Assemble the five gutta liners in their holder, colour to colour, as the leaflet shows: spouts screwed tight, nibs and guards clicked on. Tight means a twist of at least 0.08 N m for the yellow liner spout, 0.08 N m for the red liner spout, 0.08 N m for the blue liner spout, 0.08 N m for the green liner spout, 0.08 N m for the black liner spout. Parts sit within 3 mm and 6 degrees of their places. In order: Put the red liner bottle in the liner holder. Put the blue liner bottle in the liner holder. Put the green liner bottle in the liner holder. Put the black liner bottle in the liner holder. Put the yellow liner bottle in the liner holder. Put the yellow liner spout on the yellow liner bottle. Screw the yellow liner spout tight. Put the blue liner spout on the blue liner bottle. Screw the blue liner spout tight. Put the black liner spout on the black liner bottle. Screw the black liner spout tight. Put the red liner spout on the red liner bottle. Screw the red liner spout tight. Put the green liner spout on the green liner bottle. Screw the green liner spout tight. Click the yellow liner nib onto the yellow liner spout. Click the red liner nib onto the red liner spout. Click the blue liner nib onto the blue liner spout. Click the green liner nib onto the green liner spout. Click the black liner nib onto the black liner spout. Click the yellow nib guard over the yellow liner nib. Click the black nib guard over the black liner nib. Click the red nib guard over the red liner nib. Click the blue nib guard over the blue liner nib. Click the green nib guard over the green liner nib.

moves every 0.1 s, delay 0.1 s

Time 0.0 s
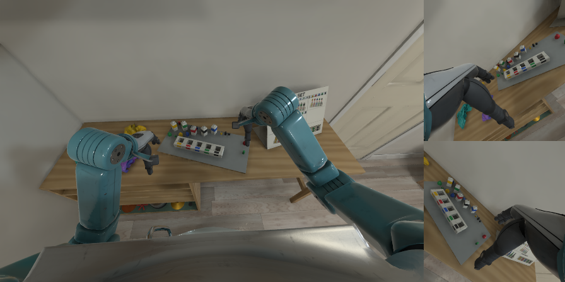C552 R533600340500600500493500600096t515488623i521606624m504606625e583595282 L452604314500600500506500400096t515512623i521394624m504394625e430609249 E496553

hold
R500502500 L500502500
R500507500e497509499 L500507500e501507500
R500514500e495518499 L500513500e502514501
R500520500e494524500 L500519500e503521502
R500524501e496527499 L500524501e502523499
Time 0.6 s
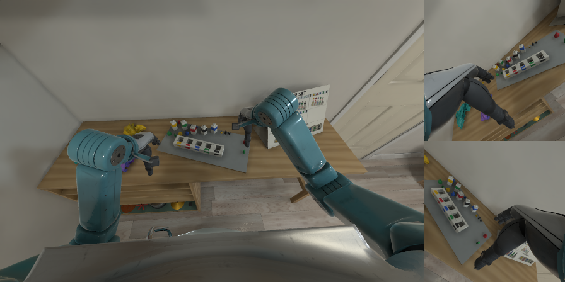C552 R533601339500600500493500600096t515488623i521606624m504606625e582595281 L452604314500600500506500400096t515512623i521394624m504394625e430608248 E496553

R500527500e496528497 L500528500e501525496
R500526500e497527498 L500527500e501524497
R500524500e497526500 L500524500e501523500
R500522500e497525501 L500522501e501523502
R500522500e497525502 L500523501499500500500e501523502
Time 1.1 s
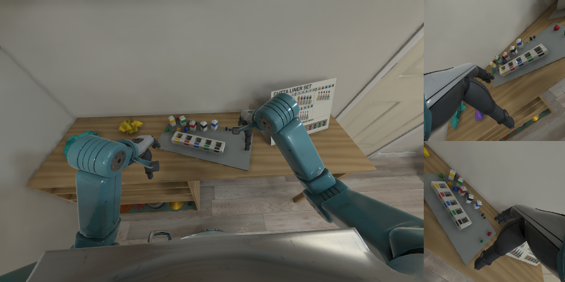C552 R533602337500600500493500600096t515488623i521606624m504606625e581597278 L453606311500600500506500400096t515512623i521394624m504394625e431609244 E496553

R500522500e497525502 L500525501e501523502
R500523500e497526501 L500527501498500500500e500523501
R500522500e496525502 L500527501498500500500e500523501
R500522500e496525502 L500527501498500500500e500523501
R500522500e496525502 L500527501498500500500e500523501
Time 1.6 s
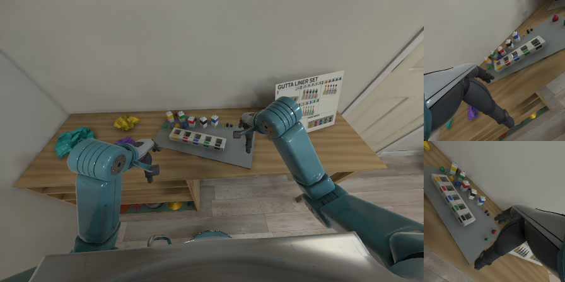C552 R533602333500600500493500600096t515488623i521606624m504606625e579599275 L453607309500600497506497400096t515512623i521394624m504394625e431609242 E496553

R500522500e496525502 L500527502498500500500e500523501
R500521500e496525502 L500527502498500500500e500523501
R500518500e495524504 L500524502e500522503
R500513500e493522507 L500518501499500500500e501521507
R500506500e493514504 L499509500e501513506
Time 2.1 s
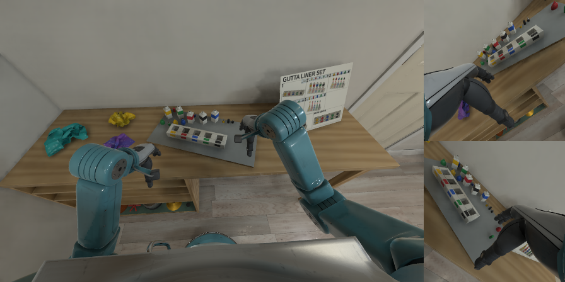C552 R533601330500600500493500600096t515488623i521606624m504606625e578600272 L453609306500600494506494400096t515512623i521394624m504394625e432610239 E496553

hold
L500500500
hold
hold
hold
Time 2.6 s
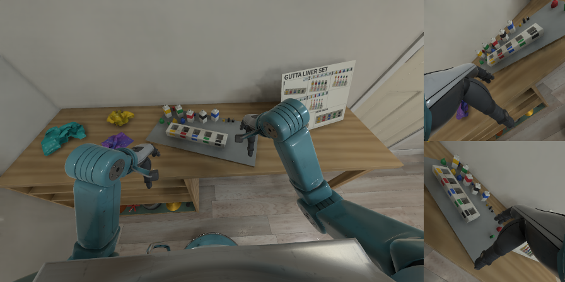C552 R533600329500600500493500600096t515488623i521606624m504606625e576602273 L453608305500600494506494400096t515512623i521394624m504394625e432611240 E496553

hold
B502505501
B504513503
B507523506
B510532509
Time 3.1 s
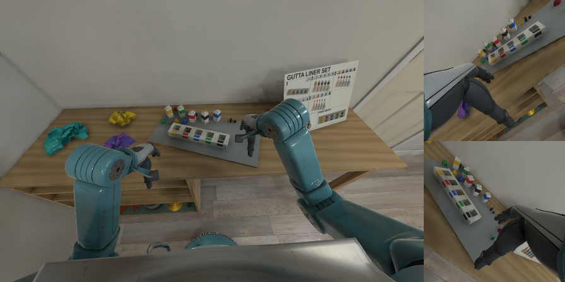C552 R533600329500600500493500600096t515488623i521606624m504606625e577602272 L453608305499600494506494400096t515512623i521394624m504394625e433611240 E496553

B512539510
B514546512
B516552513
B518557515
B519561516
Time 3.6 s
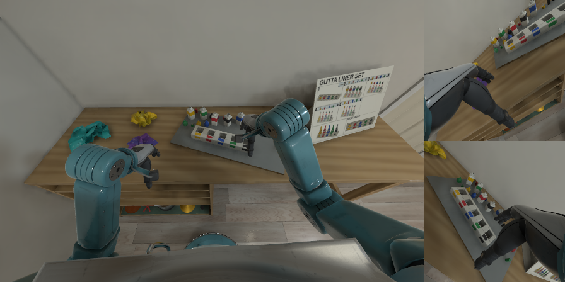C552 R533600329500600500493500600096t515488623i521606624m504606625e579602271 L453608305500600494506494400096t515512623i521394624m504394625e435611239 E496553

B519564517
B520566517
B520566517
B520565516
B519562516
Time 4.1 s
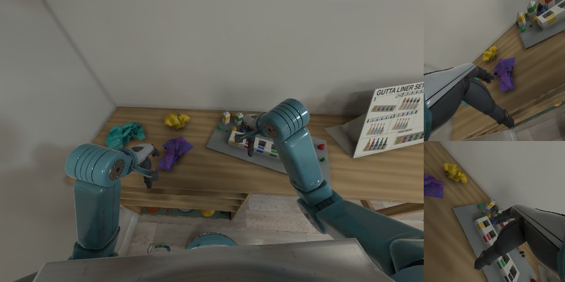C552 R533600329500600500493500600096t515488623i521606624m504606625e580602271 L453608305500600494506494400096t515512623i521394624m504394625e436611239 E496553

B518559515
B517555514
B515549513
B513542512
B511535509
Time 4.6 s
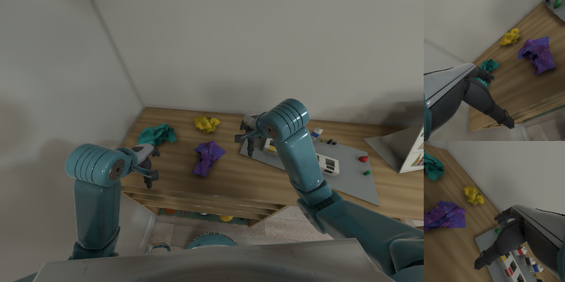C552 R534600329500600500493500600096t515488623i521606624m504606625e579602271 L453609305500600494506494400096t515512623i521394624m504394625e435611239 E496553

B509527507
B506519505
B503510503
L501500499500500500500
hold
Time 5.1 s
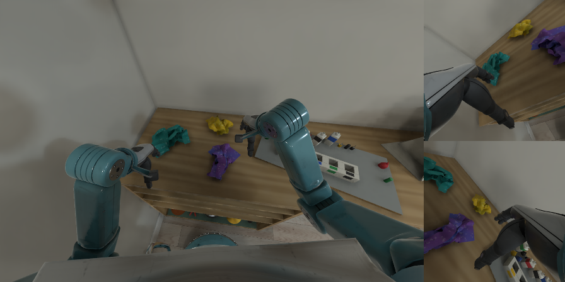C552 R534600329500600500493500600096t515488623i521606624m504606625e576602272 L453609305500600494506494400096t515512623i521394624m504394625e432611240 E496553

L501500500
hold
hold
E493498
E471492
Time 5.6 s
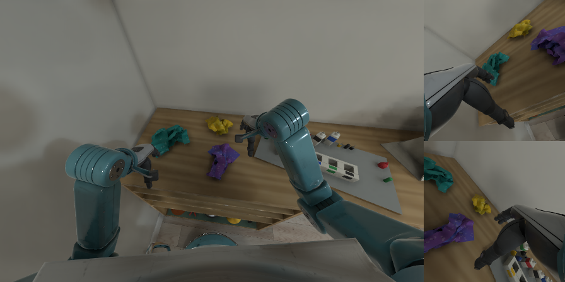C552 R533600329500600500493500600096t515488623i521606624m504606625e576602272 L453609305500600494506494400096t515512623i521394624m504394625e432611239 E496553

E439484
E405476
E379469
E365465
E366465
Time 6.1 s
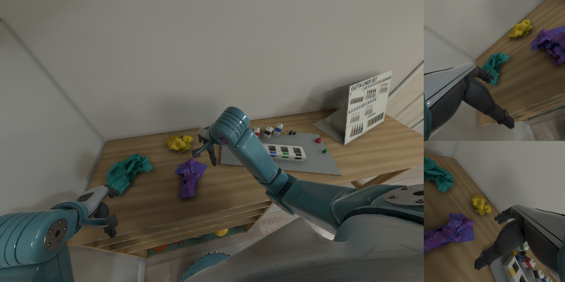C546 R491602332500600500453500588096t515488623i521606624m504606625e553604298 L427611276502600494547494412096t515512623i521394624m504394625e435613208 E472546

E380469
E407476
E442485
hold
hold
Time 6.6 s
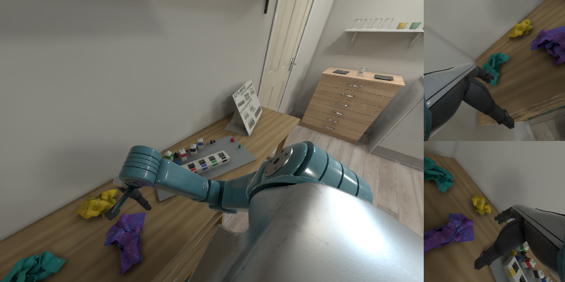C538 R440605309500600500414500551096t515488623i521606624m504606625e511607312 L415613229505600497586494449096t515512623i521394624m504394625e457616175 E441538

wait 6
Ri501500500m501500500
Ri502500500
Rm502500500
hold
hold
Ri501500500
hold
hold
R500501507500501500500
R500504524500505499500
